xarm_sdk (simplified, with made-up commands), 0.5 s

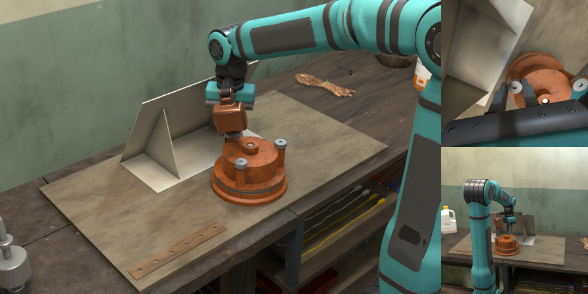R 573 1 125, 0 0 -100, -75 -66 0, 29. Camera -311 791 841, 64 -55 -54, -65 -76 0
arm.set_servo_cartesian([572.6, 0.9, 124.8, -179.9, 0.0, -48.5])
arm.set_gripper_position(227)

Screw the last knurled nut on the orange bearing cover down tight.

arm.set_servo_cartesian([572.0, 1.0, 124.6, -180.0, 0.0, -103.6])
arm.set_gripper_position(144)
